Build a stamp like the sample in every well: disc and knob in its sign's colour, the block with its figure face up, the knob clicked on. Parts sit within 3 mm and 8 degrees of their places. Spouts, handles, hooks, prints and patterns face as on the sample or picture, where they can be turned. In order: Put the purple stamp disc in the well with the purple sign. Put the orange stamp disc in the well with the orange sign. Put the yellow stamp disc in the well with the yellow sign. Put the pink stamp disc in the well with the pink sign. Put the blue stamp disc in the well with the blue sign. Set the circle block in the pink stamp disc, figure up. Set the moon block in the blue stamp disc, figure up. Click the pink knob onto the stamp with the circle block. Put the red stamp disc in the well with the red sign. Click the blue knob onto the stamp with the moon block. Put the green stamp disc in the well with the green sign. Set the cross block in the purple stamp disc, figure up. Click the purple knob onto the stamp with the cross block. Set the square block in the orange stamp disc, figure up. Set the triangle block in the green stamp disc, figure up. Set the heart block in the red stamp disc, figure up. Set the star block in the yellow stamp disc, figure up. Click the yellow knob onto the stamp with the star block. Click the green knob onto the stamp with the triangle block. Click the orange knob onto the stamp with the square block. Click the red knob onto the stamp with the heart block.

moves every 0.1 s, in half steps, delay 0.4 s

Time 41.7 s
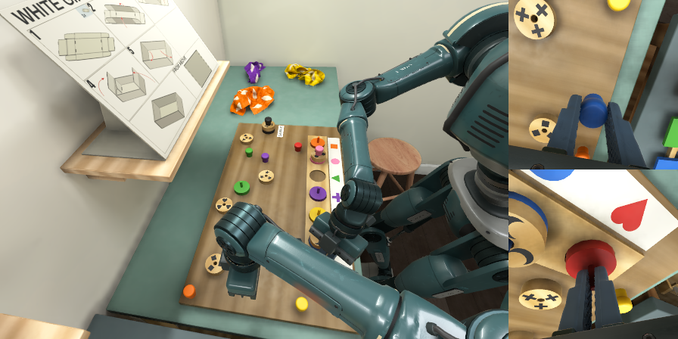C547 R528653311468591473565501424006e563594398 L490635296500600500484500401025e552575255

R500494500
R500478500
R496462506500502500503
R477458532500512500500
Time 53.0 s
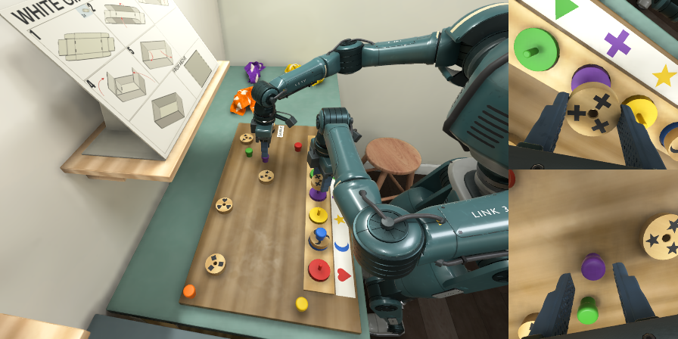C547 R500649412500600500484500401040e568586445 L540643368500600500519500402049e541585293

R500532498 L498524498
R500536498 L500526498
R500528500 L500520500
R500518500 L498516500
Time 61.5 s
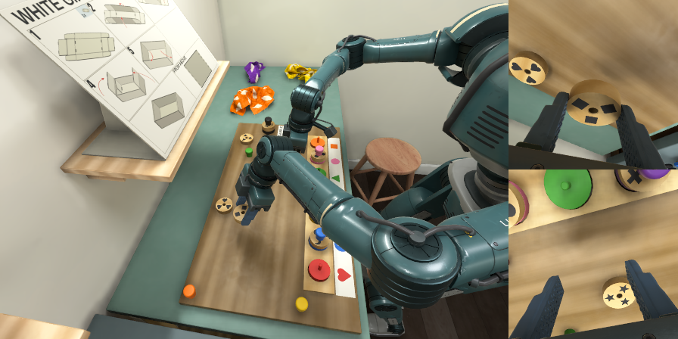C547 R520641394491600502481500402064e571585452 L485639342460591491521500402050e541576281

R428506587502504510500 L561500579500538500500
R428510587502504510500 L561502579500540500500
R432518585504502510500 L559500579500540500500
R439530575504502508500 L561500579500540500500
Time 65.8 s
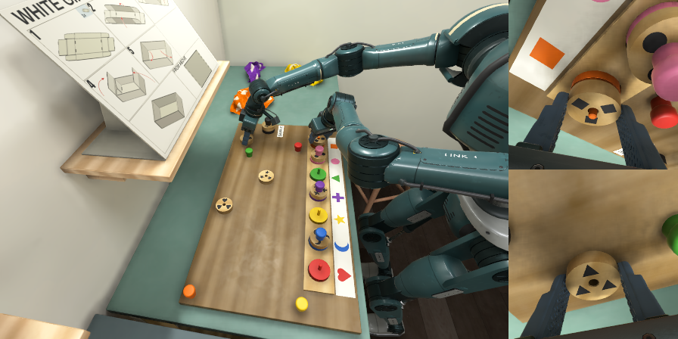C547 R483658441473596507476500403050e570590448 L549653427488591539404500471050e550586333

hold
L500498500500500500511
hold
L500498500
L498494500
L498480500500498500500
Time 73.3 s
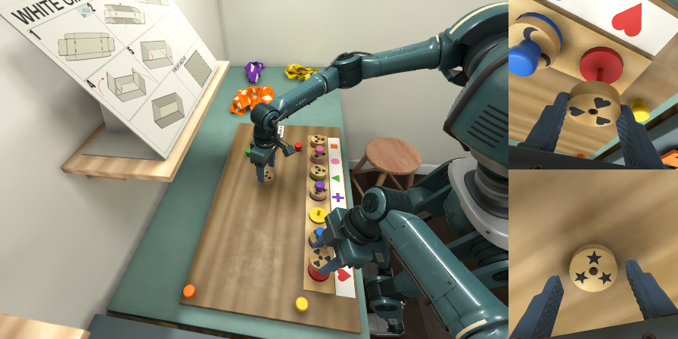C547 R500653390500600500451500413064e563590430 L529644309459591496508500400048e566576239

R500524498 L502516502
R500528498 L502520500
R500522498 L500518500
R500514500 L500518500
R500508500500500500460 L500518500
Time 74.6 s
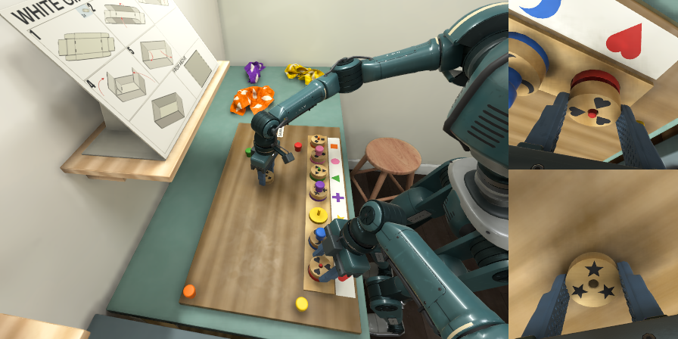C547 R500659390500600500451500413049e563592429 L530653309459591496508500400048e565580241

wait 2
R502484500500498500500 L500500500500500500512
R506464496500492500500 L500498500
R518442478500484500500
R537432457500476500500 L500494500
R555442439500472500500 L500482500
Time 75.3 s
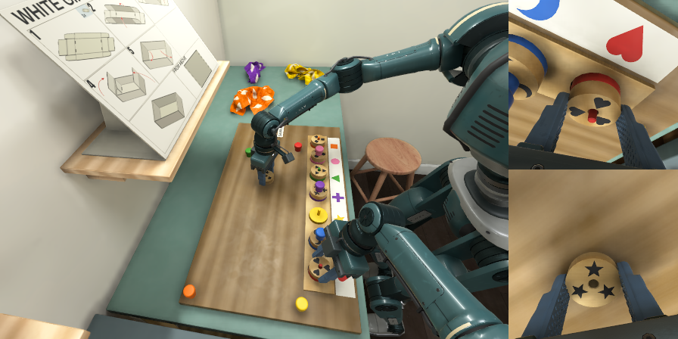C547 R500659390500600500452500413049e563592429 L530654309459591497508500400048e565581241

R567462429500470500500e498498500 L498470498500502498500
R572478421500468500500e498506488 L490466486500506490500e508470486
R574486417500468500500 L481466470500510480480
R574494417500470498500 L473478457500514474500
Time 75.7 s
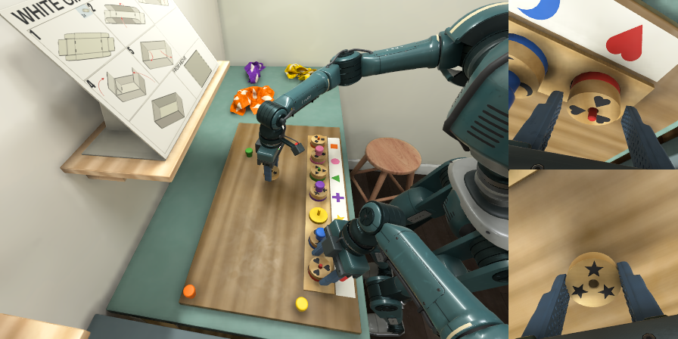C547 R506647384499600500464500407049e563588432 L530653309459591497508500400060e566581241

R574498419500470498500 L467490449501516472500
R565502429500474500500 L465500447501516470500
R557504439500476500500 L465504449499516470500
R539508457500482498500 L471510455496516474500
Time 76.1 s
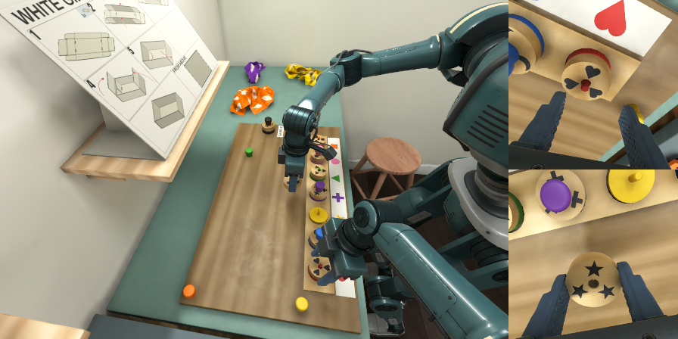C547 R521642367499600500486500401049e562588430 L527646305468595499502500400051e568575238

R522512474500490498500 L477516464496514478500
R510510488498496500500 L486520476498510484500
L494516490498506490500
L498510496
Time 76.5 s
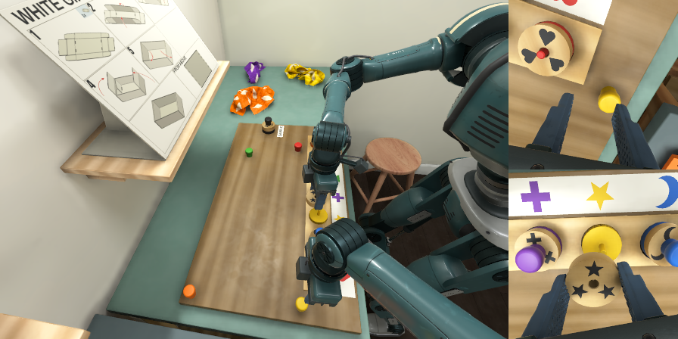C547 R534642352499600500505500400049e561589423 L520646294489599501491500400040e570572236

hold
hold
hold
R500512500 L500514500
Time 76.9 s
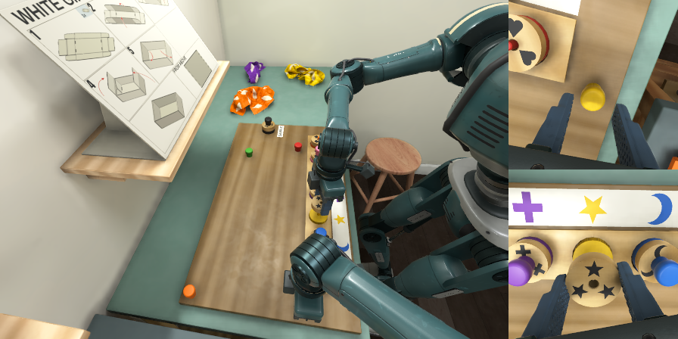C547 R536644350500600500508500400049e561590421 L517649290500600500484500401040e568573238

R500526500 L500530500
R500528500 L502536500
R500520500 L500530500
R500516500 L500518500
R500518498 L500510500500500500460
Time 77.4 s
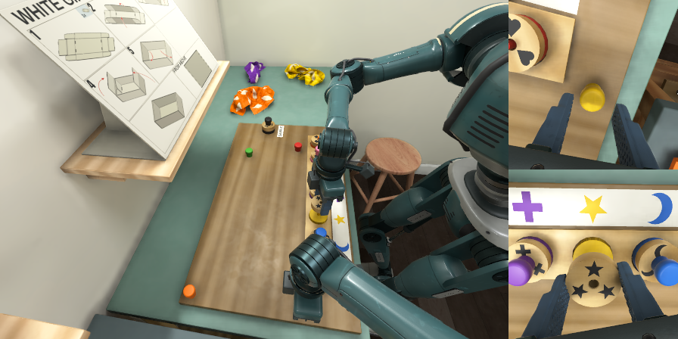C547 R536645350499600500508500400049e561590421 L517651290500600500484500401040e567574238

R500520498 L500504500
R500522500 L500504500
R500520500
R500516500
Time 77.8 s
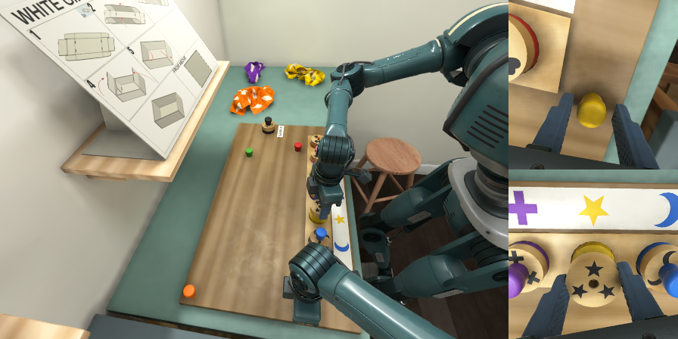C547 R536650350500600500508500400049e562593421 L517657290500600500484500401040e566576239

R500508500
hold
hold
R500500500500500500512
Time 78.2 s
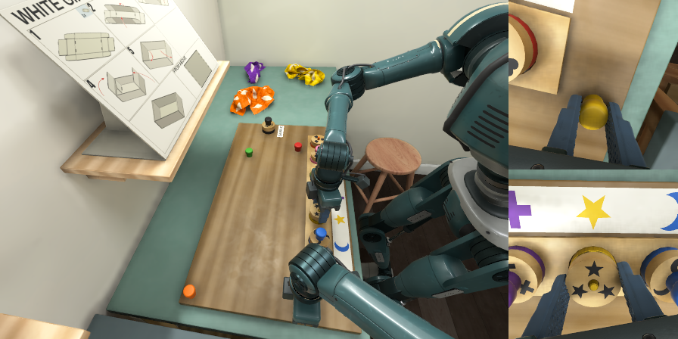C547 R536654350500600500508500400049e563595420 L517657290500600500484500401024e566576239

L500498500
R500498500 L500484502
R498494500 L502464506
R498478502 L510442524
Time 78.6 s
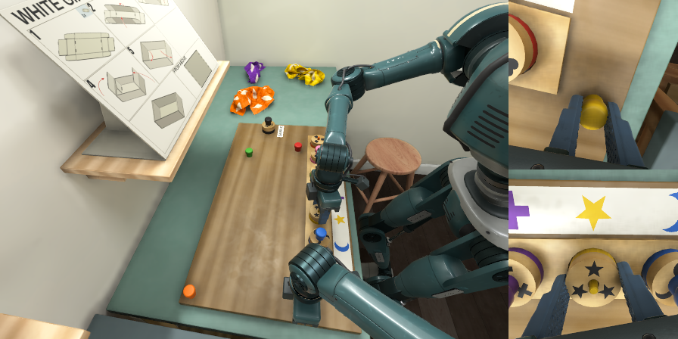C547 R536655350500600500508500400050e563595420 L517657290500600500484500401023e566576240

R494464510500502502480e498490510 L517432548
R473458538500504504500 L525440572e476476520
R451464569500508506500 L530456589
R436478587500508508500 L532472597
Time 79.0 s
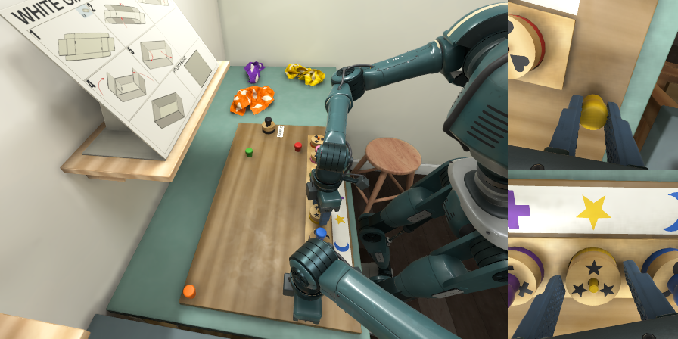C547 R536654350500600500508500400061e563595420 L518652291500600500485500401023e567575239

R434492591500508508500 L534484601
R430498593500510508500 L534490603
R432500595500510508500 L534496601
R432500595502508508500 L536500601
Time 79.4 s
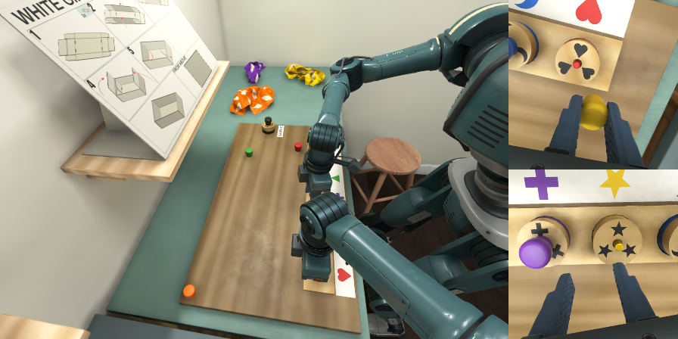C547 R529646360496600500504500400041e563591427 L523641307500600499484499401023e562571243

R432500593502508508500 L536502601e456500579
R430500591500510508500 L530506591
R430500595500510508500 L525510574
R430500595502508508500 L517516548
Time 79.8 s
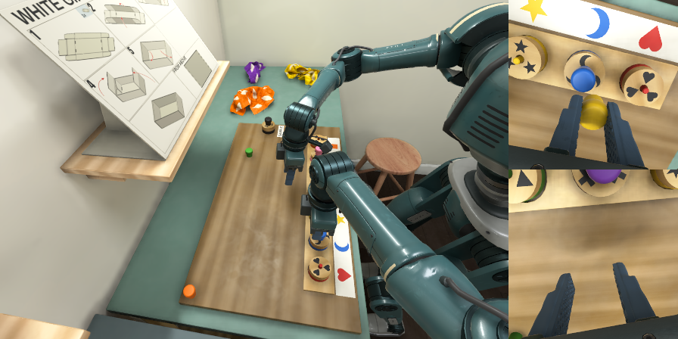C547 R514646380490600500498500400041e565588438 L530639328500600499485499401023e552571256

R432500591502508508500 L510518526
R438504585502508508500 L504514510
R445510575502508508500
R461518553502506506500
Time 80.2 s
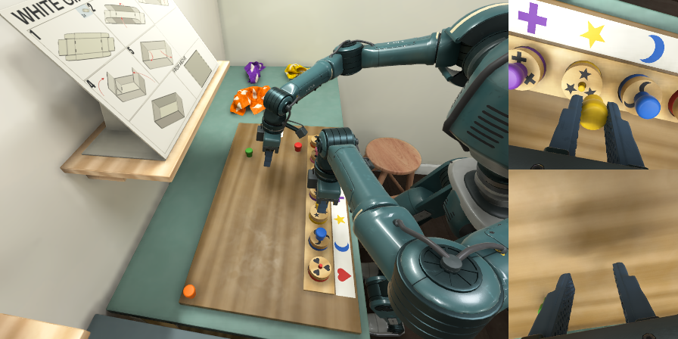C547 R500646400485599501491500400041e567586445 L536641346500600499484499401023e544572272

R477520528
R492514510500502502500
R498506502
hold
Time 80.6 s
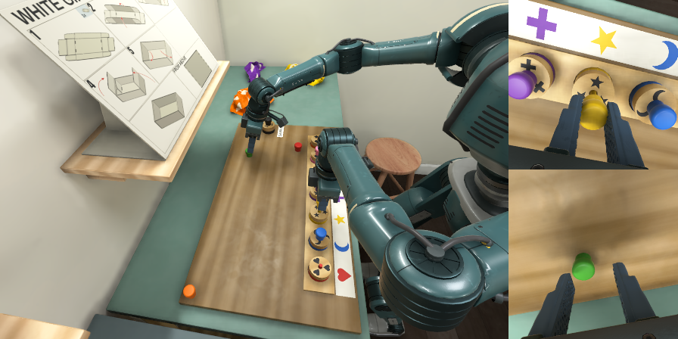C547 R487647418480598503485500401041e567585445 L537643348500600500484500401023e543574275

R500500500
hold
hold
R500498498
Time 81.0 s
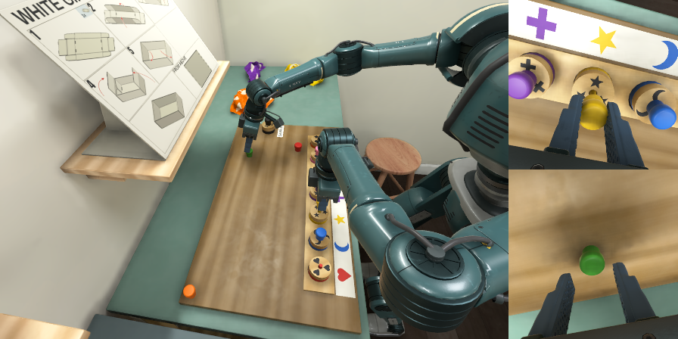C547 R485649420479598503484500401041e567586444 L537643348500600500484500401023e543574275

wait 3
R500516498 L500510500
R500532498 L500518498
R500536500 L500522498
R500530500 L500518500
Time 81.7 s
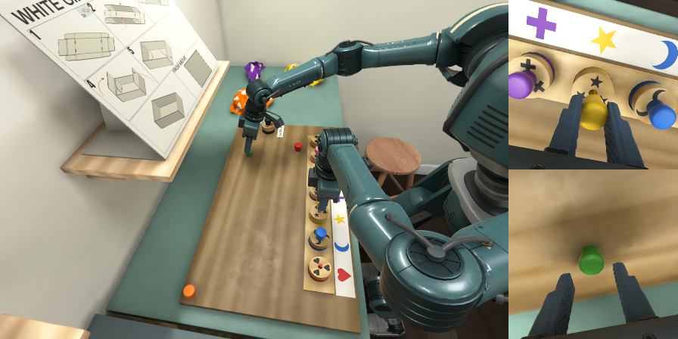C547 R485649420479598503484500401041e567586444 L537643348500600500484500401023e543574275

R500520500 L500516500
R500510500500500500460 L500516500
R500504500 L500524500
R500504500 L500528500
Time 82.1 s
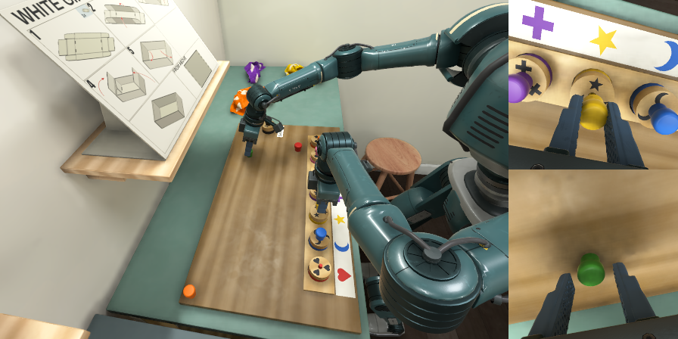C547 R485655420479598503484500401041e567589442 L537647348500600500484500401023e543576275

L500532500
L500538498
L500538498
hold
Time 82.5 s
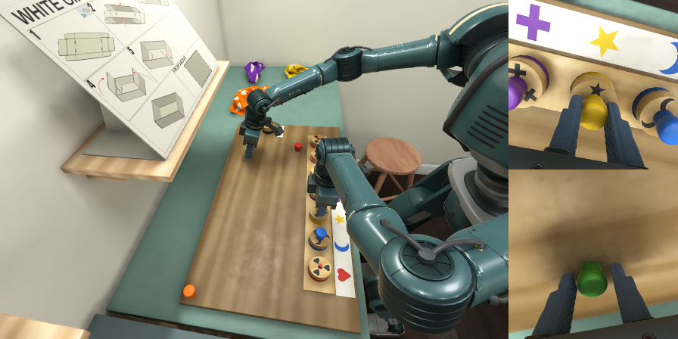C547 R485657419479598503484500401032e567590441 L537649348500600500484500401023e543577275

hold
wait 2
R494506502
hold
R494506502
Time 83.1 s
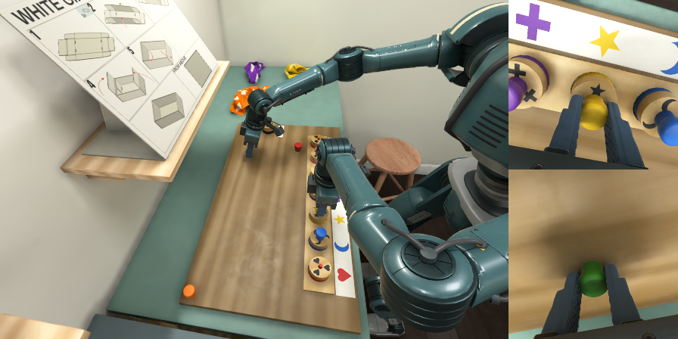C547 R486657419479598503484500401025e567590441 L537650348499600500484500401023e543578276

hold
hold
R496504500 L500534498
R496488500 L500520498
R502470498 L500508498
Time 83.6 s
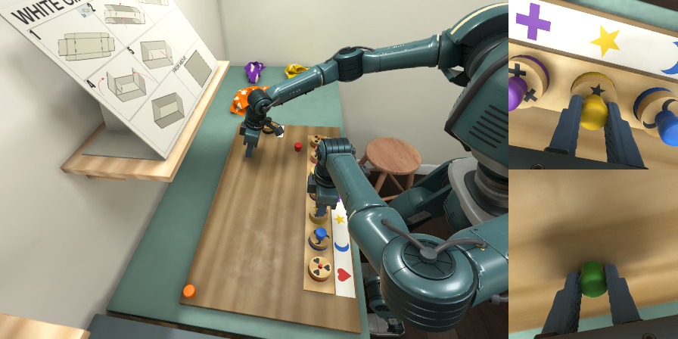C547 R485657420479598503484500401025e567590441 L537650348499600500484500401023e543578276

R524446486 L500502498
R549434473 L502500498500500498515
R573442463 L502498498
R587462456 L500496500
R595480450e529504541
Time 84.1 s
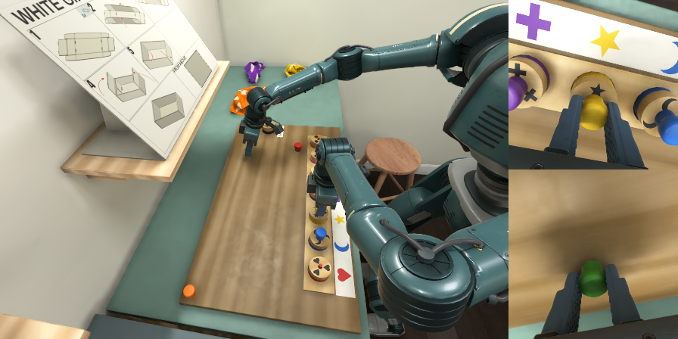C547 R485654420479598503484500401025e567588442 L537649348500600500484500401023e543578276

R597488448 L500494500
R599496448 L500482500
R599500448 L494468496502500502500
R599502448 L470464481502498506500
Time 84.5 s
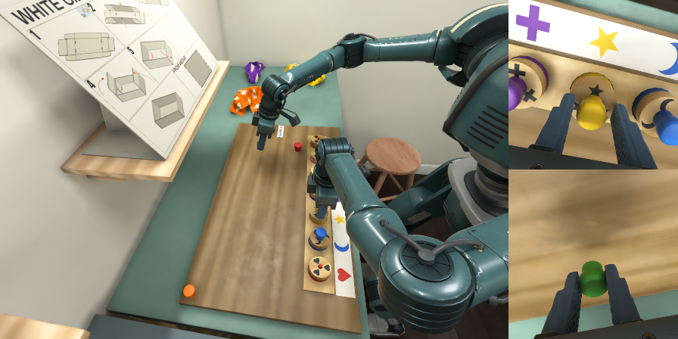C547 R499643412478598503484500401025e572584454 L537649348501600500484500401038e543578275

R597502450 L441466465502496510503
R587504454 L419480454502496514500
R575506459 L409492448502496514500
R551510473 L407500446502494514500
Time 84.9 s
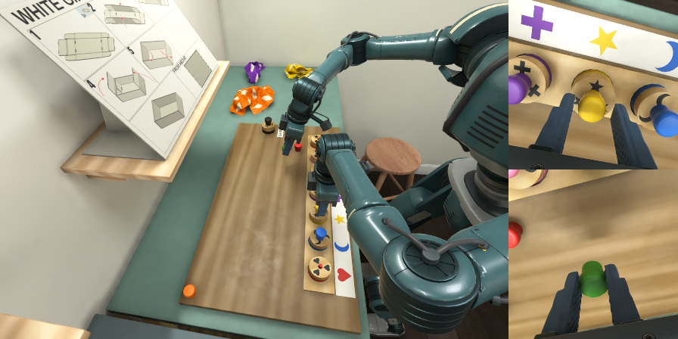C547 R519641401478598503484500401025e577586459 L537645348500600500484500401038e543576274

R528514485 L405502446502494516500
R514510492 L405502446500494516500
L405500446500496516500
L405500444502496516500e504494490
